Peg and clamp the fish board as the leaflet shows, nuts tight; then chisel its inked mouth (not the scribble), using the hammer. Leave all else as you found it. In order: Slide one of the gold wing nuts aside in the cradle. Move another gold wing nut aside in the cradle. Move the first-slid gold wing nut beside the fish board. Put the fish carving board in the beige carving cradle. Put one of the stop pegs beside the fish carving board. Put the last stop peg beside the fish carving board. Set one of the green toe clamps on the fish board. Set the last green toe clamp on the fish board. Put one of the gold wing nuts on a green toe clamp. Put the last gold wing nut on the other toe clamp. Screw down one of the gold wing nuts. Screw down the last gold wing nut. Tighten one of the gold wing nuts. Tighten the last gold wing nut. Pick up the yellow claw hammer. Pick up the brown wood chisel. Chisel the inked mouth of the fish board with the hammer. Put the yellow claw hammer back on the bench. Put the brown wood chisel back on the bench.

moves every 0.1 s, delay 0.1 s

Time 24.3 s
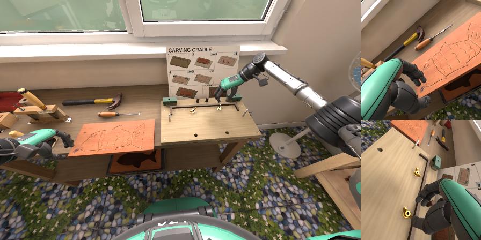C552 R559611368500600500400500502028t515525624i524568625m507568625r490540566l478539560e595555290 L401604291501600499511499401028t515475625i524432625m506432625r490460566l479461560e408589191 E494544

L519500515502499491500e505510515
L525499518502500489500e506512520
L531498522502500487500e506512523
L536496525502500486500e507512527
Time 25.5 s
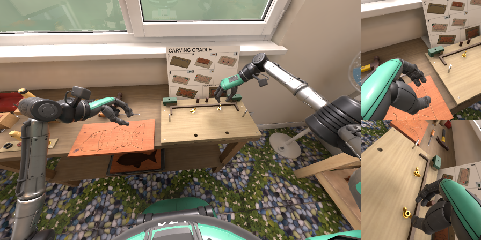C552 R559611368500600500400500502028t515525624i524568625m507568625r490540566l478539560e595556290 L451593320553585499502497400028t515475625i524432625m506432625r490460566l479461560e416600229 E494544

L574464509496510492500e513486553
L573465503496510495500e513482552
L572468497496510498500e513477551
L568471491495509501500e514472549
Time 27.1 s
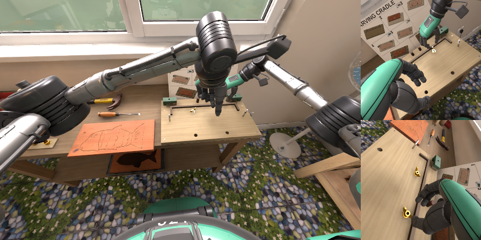C552 R559611368500600500400500502028t515525624i524568625m507568625r490540566l478539560e595555289 L530572315520596482496482402028t515475625i524432625m506432625r490460566l479461560e437545291 E494544

L492504511507492510500e508471502
L491503511507492508500e506475501
L491501510507493507500e505479500
L493501509505495506500e505484500
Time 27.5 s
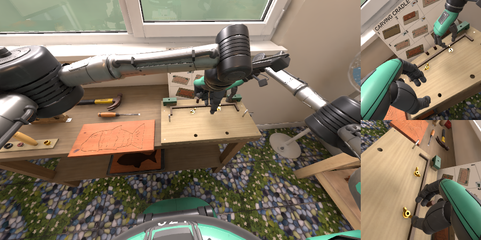C552 R559611368500600500400500502028t515525624i524568625m507568625r490540566l478539560e594556290 L526574320507600493510493401028t515475625i524432625m506432625r490460566l479461560e440533292 E494544

L495499507504496504500e505489500
L496500504503497502500e503494500
Le500495499
hold
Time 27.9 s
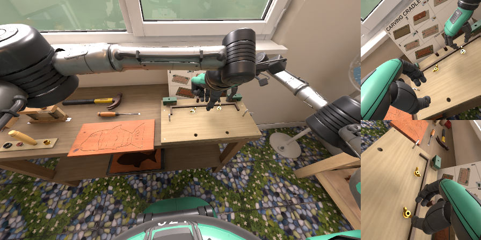C552 R559611368500600500400500502028t515525624i524568625m507568625r490540566l478539560e595555289 L524574323500600500517500401028t515475625i524432625m506432625r490460566l479461560e442527292 E494544

hold
hold
L500501502
R501497500 L499509510500497501500
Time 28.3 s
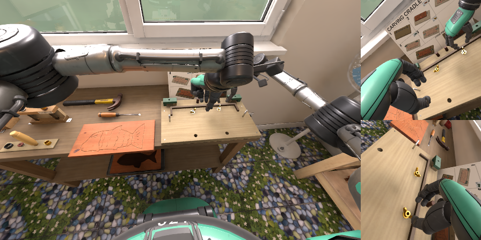C552 R559611368500600500400500502028t515525624i524568625m507568625r490540566l478539560e594556290 L523575324500600500517500401028t515475625i524432625m506432625r490460566l479461560e442527292 E494544

R500495500 L497518520500494501500
R499495501 L496527528500492500500
R497497501 L496532534500491500500
R497500501499500500500 L496534537500490500500
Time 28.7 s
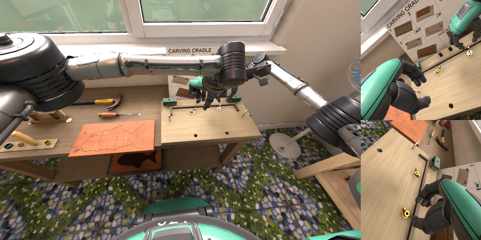C552 R559610369500600500400500502028t515525624i524568625m507568625r490540566l478539560e594555290 L522582331500600500524500403028t515475625i524432625m506432625r490460566l479461560e444531292 E494544

R498503501 L495534537500490500500e515526500
R499505501 L495535537501490499500e518529499
R500506500 L496536537501490499500e521531496
R500505500 L496534536501490500500e526525493
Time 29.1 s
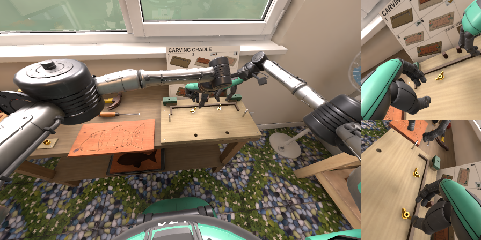C552 R558611369500600499400500502028t515525624i524568625m507568625r490540566l478539560e593555290 L520596346500600499538499407028t515475625i524432625m506432625r490460566l479461560e450540292 E494544

R500506499 L496534532501491500500
R500504499 L497529522501494500500
R500504500 L499524511
L500514503
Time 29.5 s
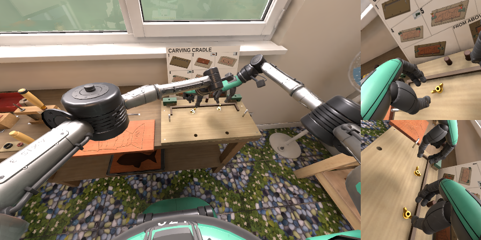C552 R558613369500600499400500502028t515525624i524568625m507568625r490540566l478539560e593556290 L518610360499600499549499413028t515475625i524432625m506432625r490460566l479461560e461549289 E494544

hold
hold
hold
hold
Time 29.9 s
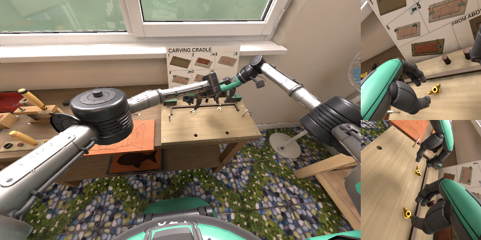C552 R558614369500600499400500502028t515525624i524568625m507568625r490540566l478539560e592556291 L518614360500600500549500413028t515475625i524432625m506432625r490460566l479461560e463551288 E494544

hold
R500508499 L498506502500501500500
R500517499 L496512503501502499500
R500521499 L497518502e498514497
R500520500 L499521501500501500500
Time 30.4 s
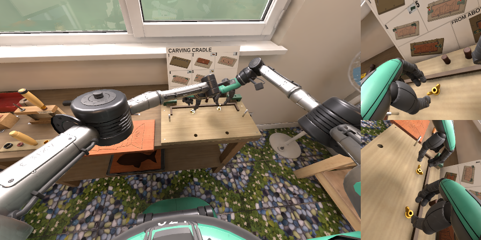C552 R558617369500600499400500502028t515525624i524568625m507568625r490540566l478539560e591558291 L517616361500600500548500412028t515475625i524432625m506432625r490460566l479461560e462552288 E494544

R500519500 L501522500
R500516500 L500519500
R500509500501501500500 L500512499
hold
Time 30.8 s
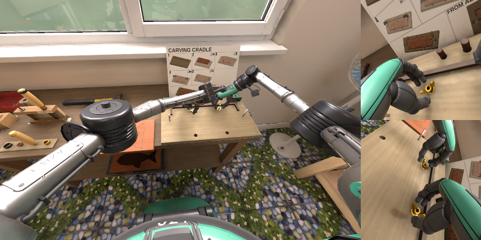C552 R558625369500600499400500502028t515525624i524568625m507568625r490540566l478539560e588560291 L517625361500600500547500412028t515475625i524432625m506432625r490460566l479461560e464557286 E494544

hold
hold
Rt500503500i500497500m500497500 Lt500496500i500503500m500503500
Rt500505500i500495500m500495500 Lt500494500i500505500m500505500
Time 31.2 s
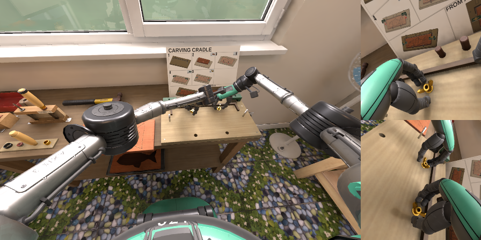C552 R558626369500600500400500503028t515525624i524568625m507568625r490540566l478539560e589561291 L517626361500600500547500412028t515475625i524432625m506432625r490460566l479461560e465558286 E494544

Rt500505500i500495500m500495500 Li500505500m500505500
Rt500505500i500495500m500495500 Lt500495500i500505500m500505500
Rt500504500i500495500m500495500 Lt500495500i500505500m500505500
Rt500504500i500495500m500495500 Lt500495500i500505500m500505500
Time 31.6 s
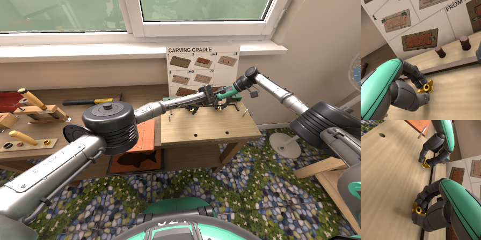C552 R558626369500600500400500503017t515531624i524563625m507563625r490540566l478539560e589561291 L517626361500600500547500412017t515469625i524437625m506437625r490460566l479461560e465557286 E494544

Rt500505500i500494500m500495500 Lt500495500i500506500m500505500
Rt499500500i500494500m500495500 Lt500499500i500501500m500505500
Rt500503499i499498499m500498499r500500499l501500499 Lm500505500
Rt501508497i499498498m499498498r500500497l501500498 Lt500500499m500505500
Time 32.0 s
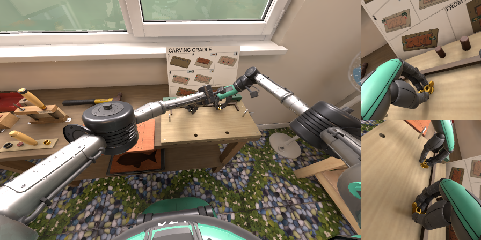C552 R558626369500600500400500503010t515532625i524557626m507558626r490540566l478539560e589561291 L517626361500600500547500412008t515466625i524441626m506445625r490460566l479461560e465557286 E494544

Ri499500499l501500497 Lt500495499i499505499m500501499
Rt501509498i500497499m500497499r500500497 Lt500493499r500500497l500500498
Rt500507499m500496499r500500497l500500497 Ll500500497
Lr500500497
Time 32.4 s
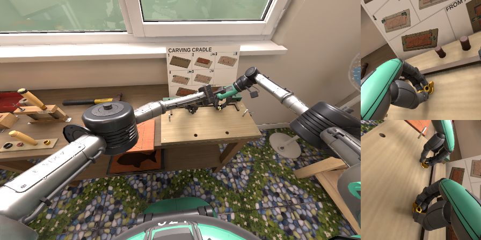C552 R558626369500600500400500503009t515534624i524558625m506559625r490540563l479539557e589561291 L517626361500600500547500412005t514464625i524441626m506447624r490460565l479461559e465557286 E494544

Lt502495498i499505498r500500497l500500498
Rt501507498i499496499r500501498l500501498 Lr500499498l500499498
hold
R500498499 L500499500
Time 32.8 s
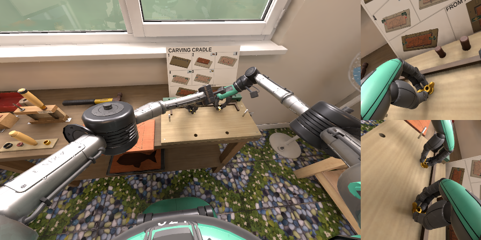C552 R558626369500600500400500503009t515534625i524558626m506558626r490540560l479540554e589561291 L517626361500600500547500412005t514464624i524441626m507446625r490459561l479460556e465557286 E494544

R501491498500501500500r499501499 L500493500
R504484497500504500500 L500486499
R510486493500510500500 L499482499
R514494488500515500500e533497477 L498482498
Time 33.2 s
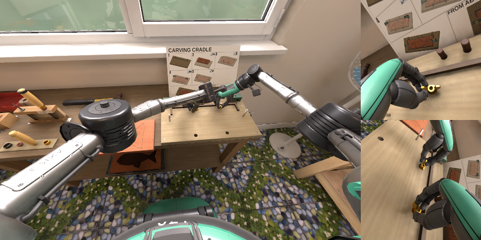C552 R559623368500600500400500506009t515534625i524558626m506558626r490541559l479540554e592560289 L517623361500600500547500412002t515462624i524444625m507446625r490459561l479460555e464557286 E494544

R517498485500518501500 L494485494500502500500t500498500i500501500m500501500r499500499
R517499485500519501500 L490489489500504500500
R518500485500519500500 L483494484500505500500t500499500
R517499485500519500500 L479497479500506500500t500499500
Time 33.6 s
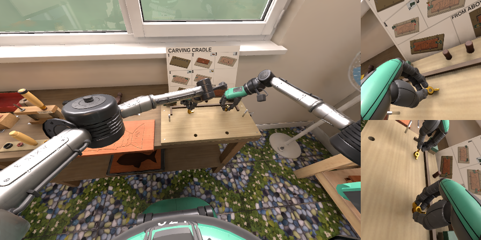C552 R565621363500600500405500530009t515534625i524558626m506558626r490541559l478540554e606559279 L515617359500600500545501411000t516459623i523445625m507447625r490459561l479460555e456555288 E494544

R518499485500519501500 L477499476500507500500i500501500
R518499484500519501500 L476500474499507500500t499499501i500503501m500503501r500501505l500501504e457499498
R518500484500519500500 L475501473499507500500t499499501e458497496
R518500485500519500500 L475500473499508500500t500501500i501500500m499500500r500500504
